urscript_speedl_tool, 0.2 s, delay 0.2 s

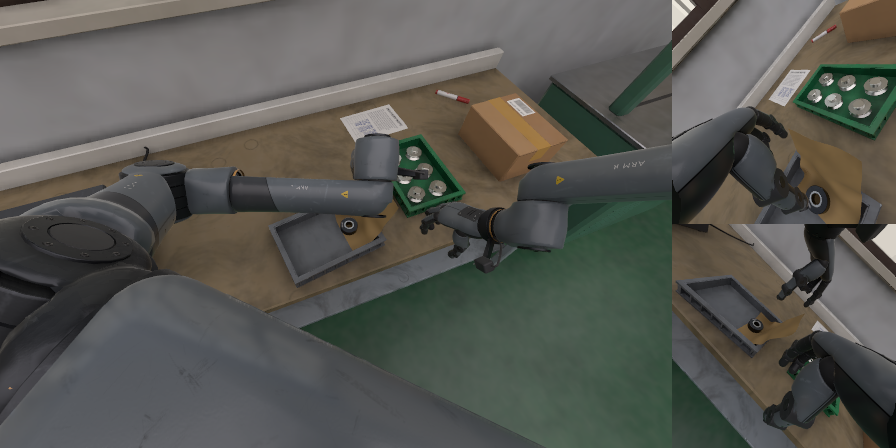R 237 577 302, -1 100 1, -56 -1 83, 60, tips 17 8 124, 27 85 125, 6 85 125, -16 85 121. L 76 548 437, -4 100 -2, 0 -2 -100, 54, tips 16 2 123, 28 -94 125, 6 -44 75, -13 -41 67. Camera 1545, 0 86 51, 100 0 0

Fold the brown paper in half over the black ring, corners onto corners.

speedl(in_tool([0.000, 0.000, 0.000, 0.00, 0.00, 0.00]), a=5) # right
rq_move(96) # right
set_thumb([0.000, 0.000, 0.000]) # right
set_index([0.000, 0.000, 0.000]) # right
set_middle([0.000, 0.000, 0.000]) # right
set_ring([0.000, 0.000, 0.000]) # right
speedl(in_tool([-0.022, 0.014, 0.046, 0.05, 0.18, -0.45]), a=5) # left
rq_move(152) # left
set_thumb([-0.002, -0.050, 0.000]) # left
set_index([-0.006, 0.050, 0.000]) # left
set_middle([0.000, 0.000, 0.000]) # left
set_ring([0.000, 0.000, 0.000]) # left
